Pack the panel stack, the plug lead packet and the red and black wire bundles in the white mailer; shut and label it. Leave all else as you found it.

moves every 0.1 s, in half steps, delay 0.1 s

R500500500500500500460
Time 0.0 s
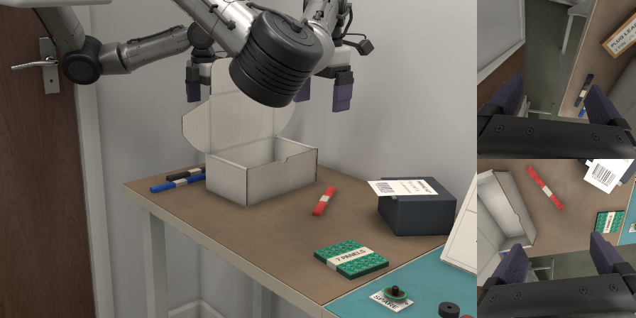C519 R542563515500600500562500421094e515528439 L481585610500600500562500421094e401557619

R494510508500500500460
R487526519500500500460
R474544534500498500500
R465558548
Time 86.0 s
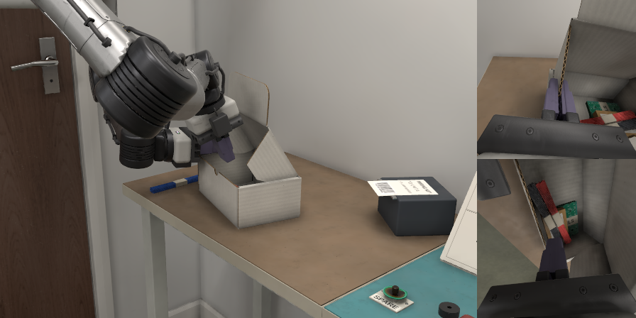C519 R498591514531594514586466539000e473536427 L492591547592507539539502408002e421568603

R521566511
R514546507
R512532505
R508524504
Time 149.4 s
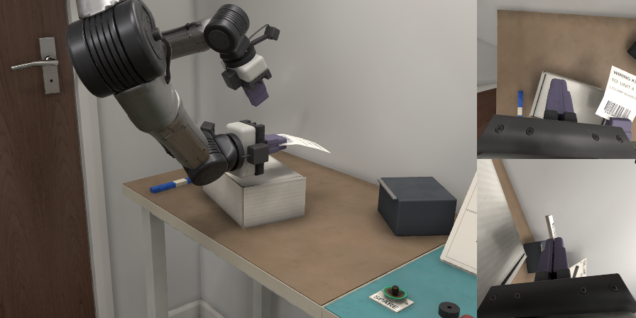C519 R520580513578501562501400501000e465523428 L515568546536587533553510416000e432543578

R406518538500484500500 L533508476478508529500e570498502
R426514530500488500500 L533510478476508530500e568496504
R453508519500492500500 L535508476476506530500e568492502
R479504509 L535506476476506530500e568488504
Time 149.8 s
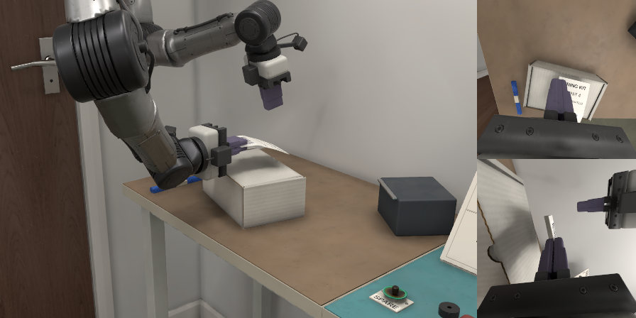C519 R502583520572501570501400501000e459526429 L522570541518597516546506412000e446542578

L533506476477506525500e564488506
L531506478481506519500e559488511
L523504485487504513500e545490509
hold
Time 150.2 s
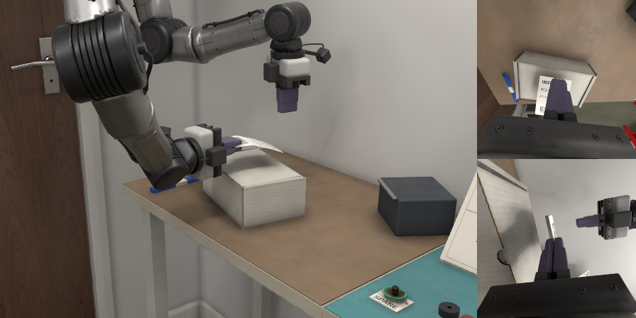C519 R501583520571501571501400501000e459526429 L529571536502600501542501409000e459540579

L502500498
hold
hold
R500516500 L486520493
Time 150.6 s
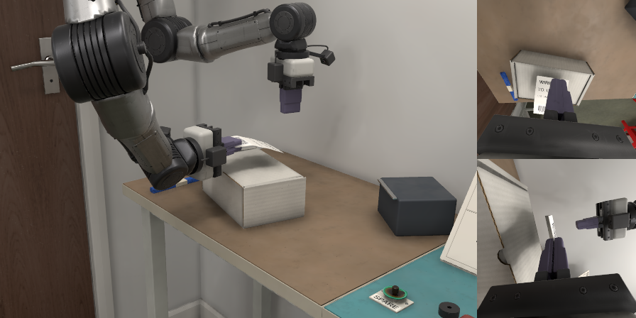C519 R501583520571501571501400501000e459526429 L529571536500600500542500409000e462539580

R498532500502502498500 L469542486
R496538500 L451566477
R496532500 L444576475
R500528498 L457578479500502500500
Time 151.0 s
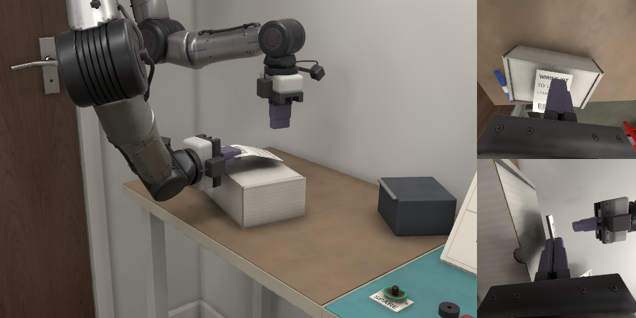C519 R501589520571499570499400500000e459529433 L522581533500600500542500409000e457540579

R500524500 L473572488
R500514502 L488558495
L496544498
L500532500
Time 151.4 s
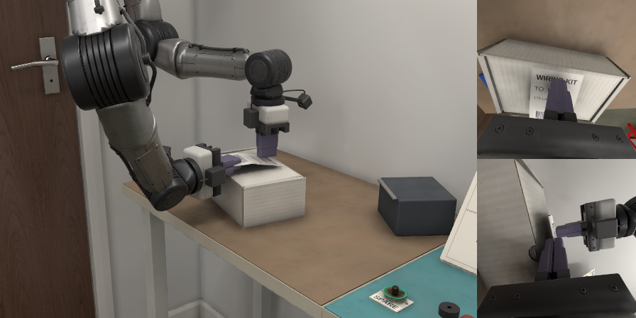C519 R501593520571499570500400500000e459531436 L517594530500600500541500409000e452541579

R502500500500500500514 L502522500
R502498500 L500512502
R500494500
R500492498
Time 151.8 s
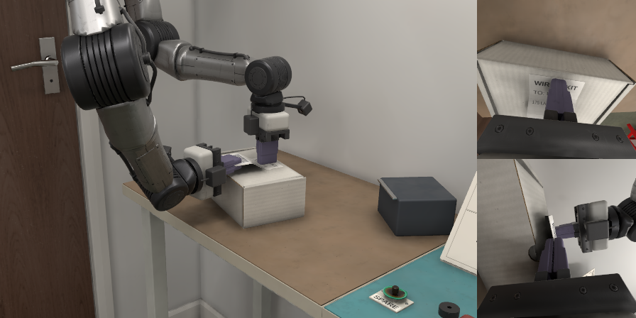C519 R501593520571499570500400500000e459530436 L518597530500600500541500409000e452541578

R498492498
R500494500
hold
L498512502500500502500
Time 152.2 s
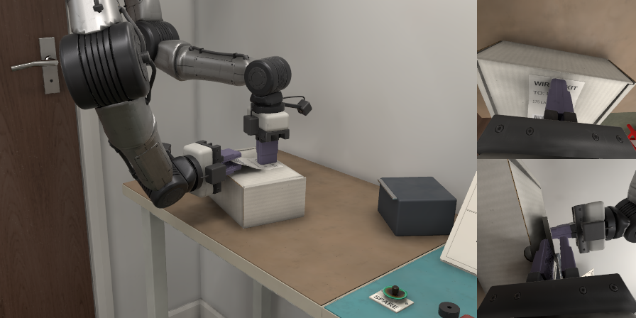C519 R501591520571500570500400500014e459530435 L518597530501600500541500409000e452541579

hold
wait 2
R485498485
R468496470500502500516
R457494458
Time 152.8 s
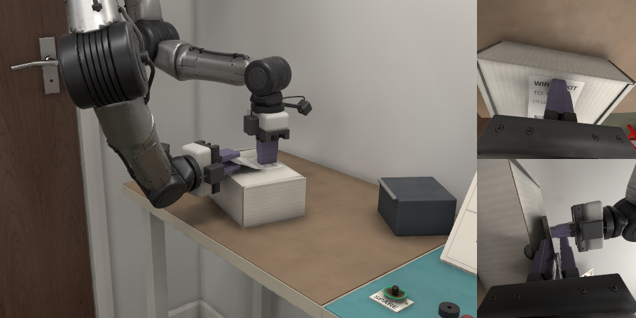C519 R499591519572499570500400500014e458530434 L518597530501600500541500409000e452541578

R455488457
R451474449498500500500
R443458443498500500540 L498510500
R440448439500500500540 L494498498
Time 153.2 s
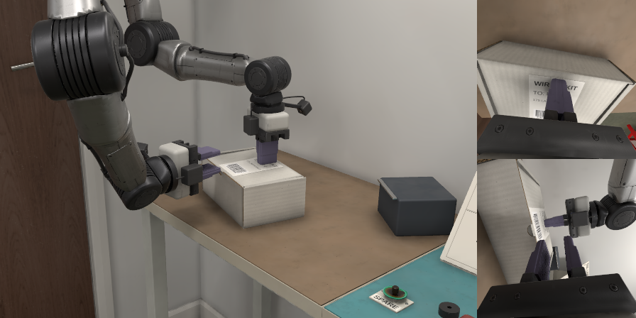C519 R489587509572500569500400501029e453526426 L518597530501600500541500409000e452541578

R440444441502500500540 L486486495
R449452451502500500540 L471482488
R462464464500500500540 L461490482e474504502
R479482483500500500533 L465504486
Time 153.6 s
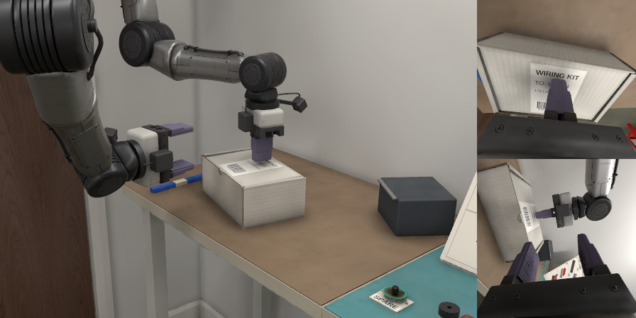C519 R478577498572501569500400500065e447516414 L514595528500600500541500409000e450542578

R494494494 L477512491
L490518495
R502500500 L496520496
L498514498
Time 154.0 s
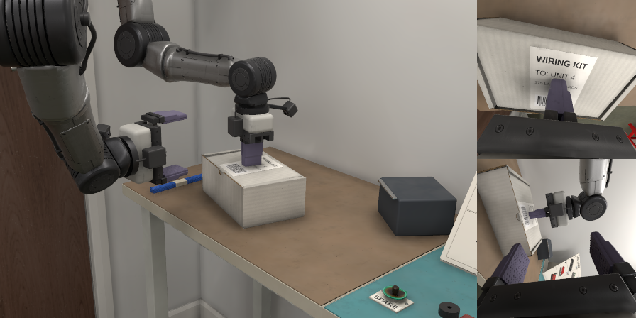C519 R476575497572501569500400501094e446513411 L509597526500600500541500409000e447542578

hold
hold
L496508500
L492496496
L486484493
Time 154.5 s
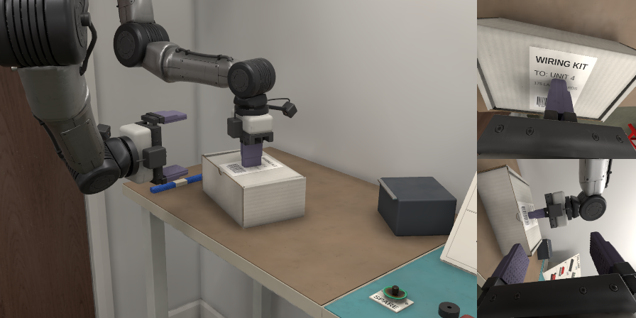C519 R476575497572501569500400500094e446513411 L509597526501600501541500409000e446542578

L471480488
L461490482
L463504484e480502501
L475514487e494502508
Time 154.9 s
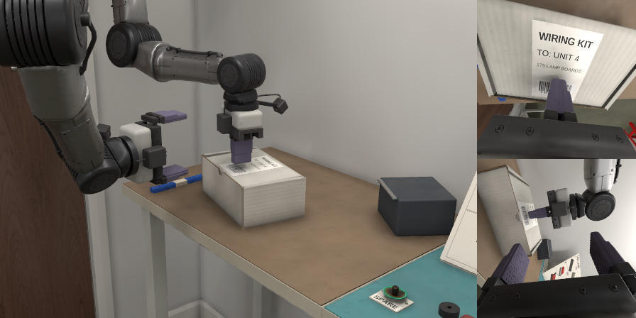C519 R476575497572501569500400500094e446513411 L503595524500600500541500409000e442542577

L490518497e507502514
L496520498e511500511
Le508500508
L498508498
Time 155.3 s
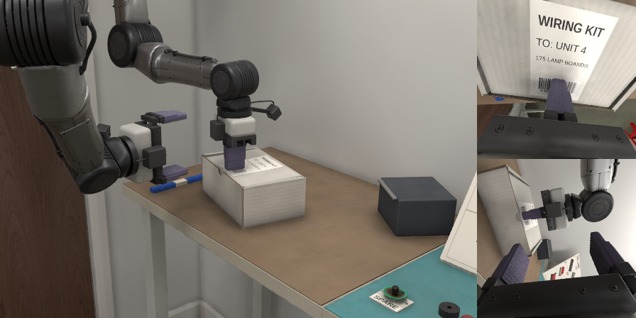C519 R476575497572501569500400500094e446513411 L501598523500600500541500409000e443543579

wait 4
R498500498
R498500496
hold
hold
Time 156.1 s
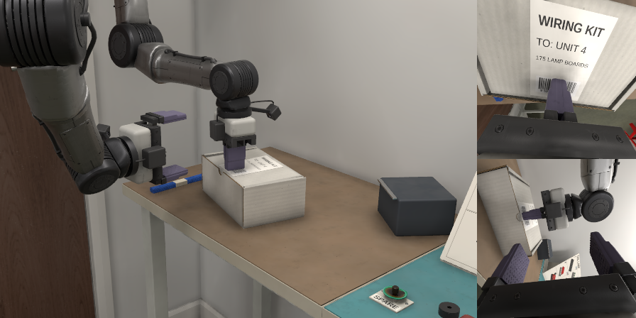C519 R476575497572501569500400500094e446513411 L501598523501600501541500409000e443543580

hold
L500486502500500500540
L504464506500500500540
L513444521500500500540
L522436541500500500540
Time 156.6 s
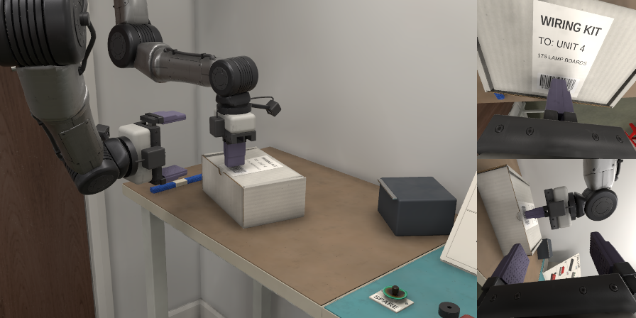C519 R476575496572501569500400501094e446513411 L501594523501600501541500409000e442543580

L529432554500500500540
L532428558500500500540
L534428560500500500540
L532432560500500502540
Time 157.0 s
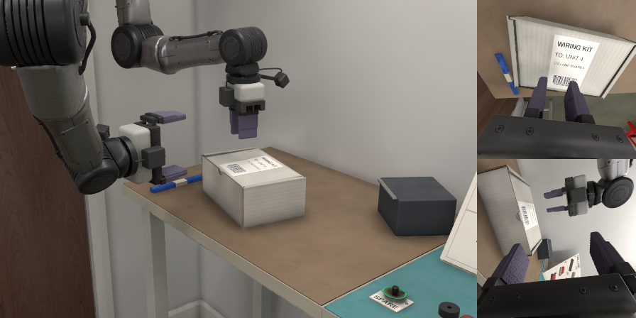C519 R476575496572501569500400500094e446513411 L506580533501600501541500409034e444544585

L527444550502500502540e526500527
L518458535502500500540e523500521
R500500500 L511478519502500500533
hold
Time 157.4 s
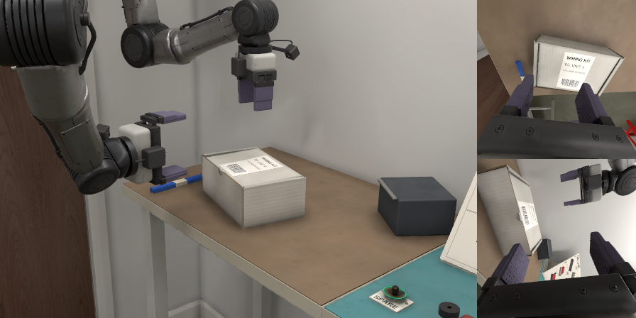C519 R476575496572501569500400500094e446513411 L512568543501600501541500409070e449544591

L500500500500500500500
hold
L500504496500500500460
L505522486500500500460
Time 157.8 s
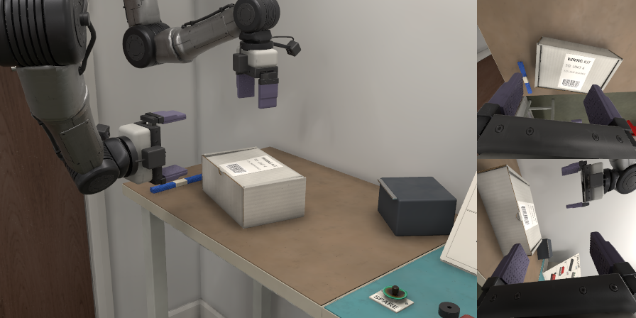C519 R476575496572501569500400500094e446513411 L512568544501600501541501409094e449544591

L512542471498500500460
L518558459
L519566453498500500461
L517568453
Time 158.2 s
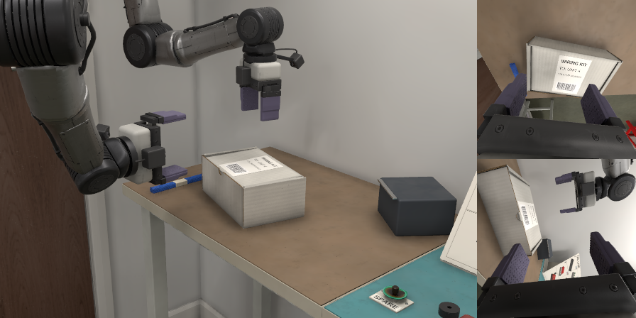C519 R476575496572501569500400500094e446513411 L514575539500600501541500409079e450543588

L516568459
L510564473
L505558488
L502546496
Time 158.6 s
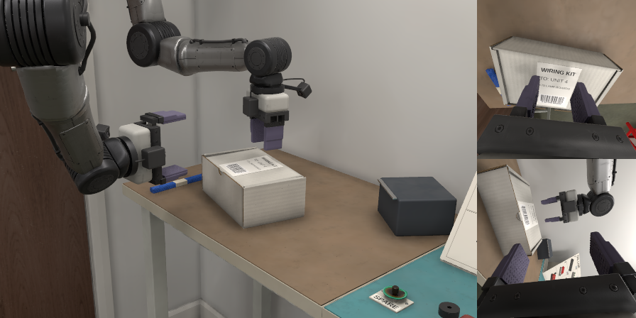C519 R476575496572501569500400501094e446513411 L517589531500600500541500409049e454542582

L500534498
L500524500
L500520500
hold
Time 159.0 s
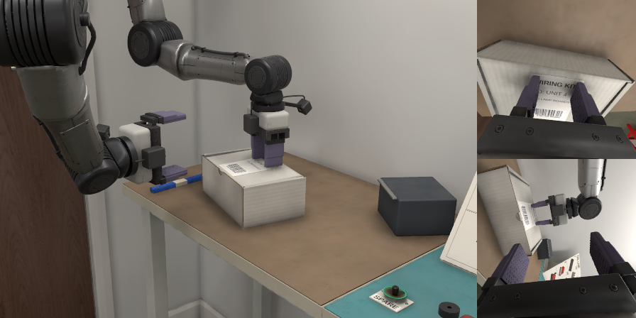C519 R476575496572501569500400500094e446513411 L517597530500600500541500409049e454541581

hold
hold
L498508500
L494496498498500502500
L486484495
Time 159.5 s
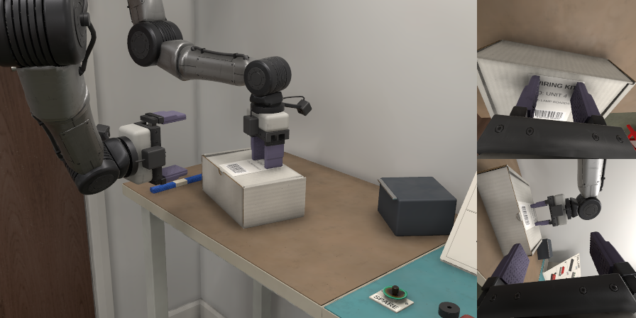C519 R476576496572501569500400500094e446513411 L517597530501600500541500409049e454541581

L469482488
L459492482
L463506482
L477512489
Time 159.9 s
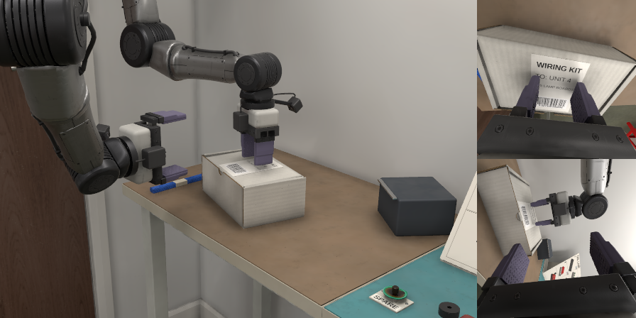C519 R476575496572501569500400500094e446513411 L511595527500600500541500409049e450542580

L490518495e498500504
L494520498
L498514500
hold
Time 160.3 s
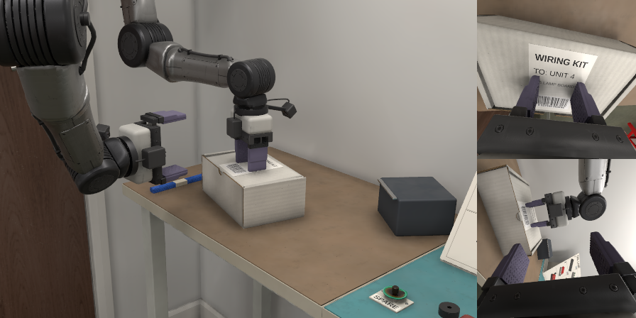C519 R476575496572501569500400500094e446513411 L509597526500600500541500409050e448542580

hold
L498508500
L494496498
L486482495
L469480486
L461490480
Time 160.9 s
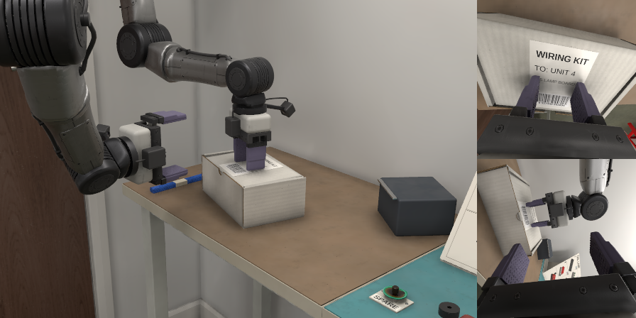C519 R476575496572501569500400500094e446513411 L508596526500600500541500409049e447543580

L463504482
L475514489
L490520495
L496520498
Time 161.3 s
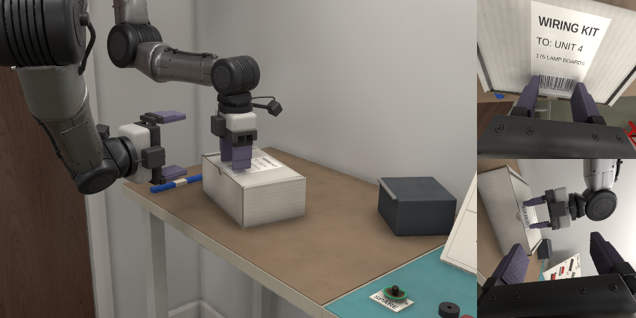C519 R476575496572501569500400500094e446513411 L501596522500600500541500409049e442543579

L498512500
L498508500
hold
hold
hold
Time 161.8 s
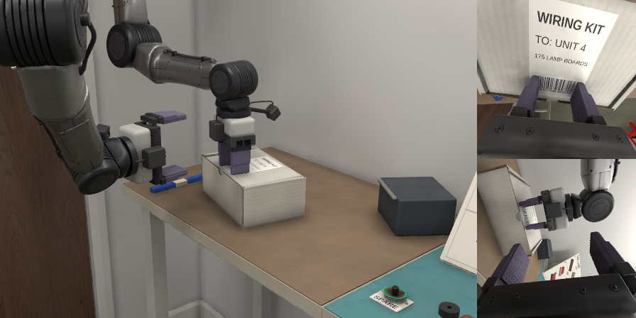C519 R476575496572501569500400500094e446513411 L500598522501600500541500409050e442543579

Le521502521
Le547502543
L500508500e563500554
Le567496552
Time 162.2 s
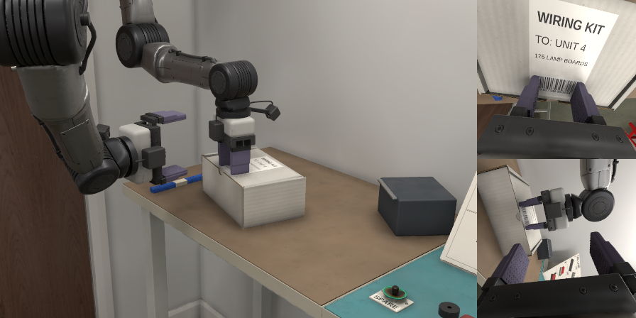C519 R476575496572501569500400500094e446513411 L500598522501600500542500409050e446543583

Le569492548
Le573486544
Le574482540
Le574476534
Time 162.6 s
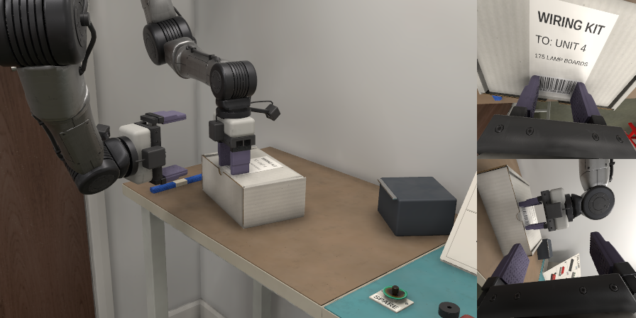C519 R476575497572501569500400500094e446513411 L500598522501600500542500409050e460541593

Le574472528
Le574468524
Le575466518
Le573462512
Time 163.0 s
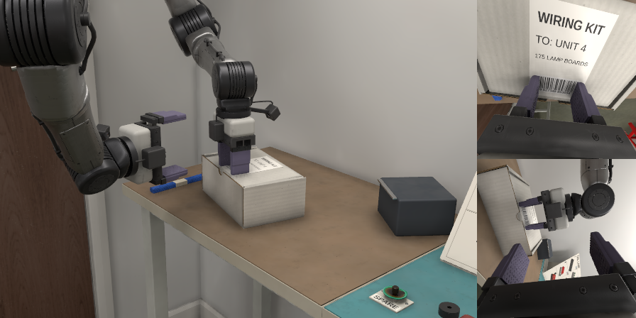C519 R476576497572501569500400500094e446513411 L500598522501600500542500409050e475536598

L500498502500502500540e563464510
L502474502500502500540e541474512
L504444508498500500540e527480522
L511422519498500500540e526478535
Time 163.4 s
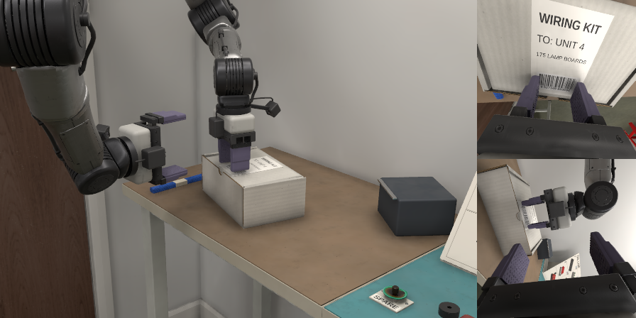C519 R476575496572501569500400500094e446513411 L500594522501600500541500409049e487529600

L516414531500500500540
L520410539500500500537
L520412541e537464546
L523412543e541456546
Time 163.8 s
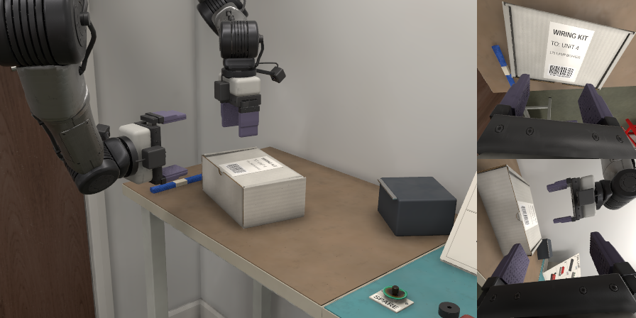C519 R476575496572501569500400500094e446513411 L504576529501600499542499409080e492525609

L520420539e534462538
L514436531502500502500
L509458519
L504480508
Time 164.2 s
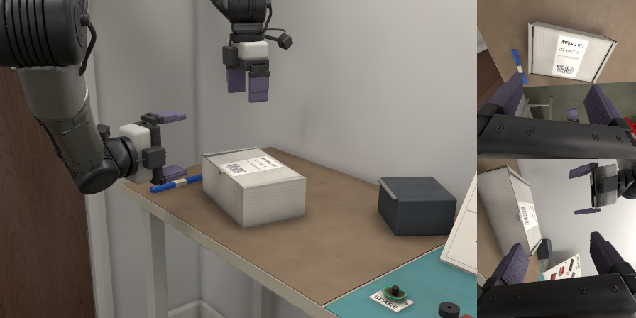C519 R476575497572501569500400500094e446513411 L507561536501600499542499409094e499518617

hold
hold
hold
hold
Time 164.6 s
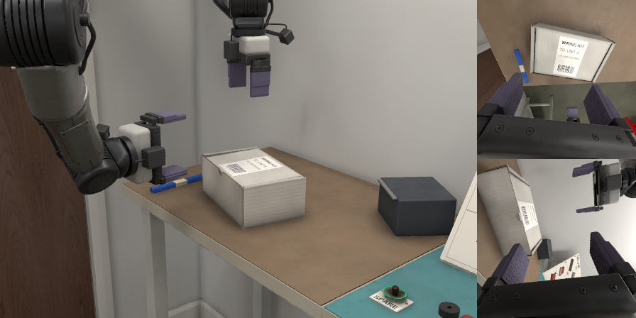C519 R476575496572501569500400500094e446513411 L507560536500600500542500409094e500517618

hold
hold
hold
hold
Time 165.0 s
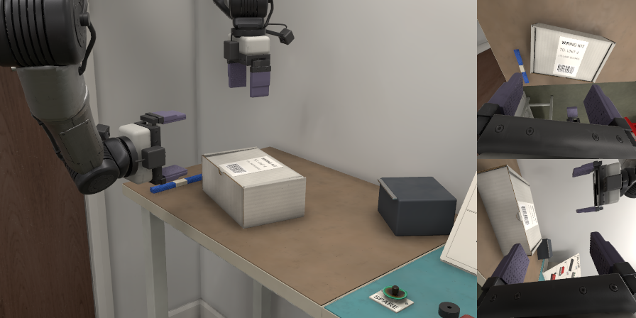C519 R476575496572501569500400500094e446513411 L507560536500600500542500409094e500517618

done
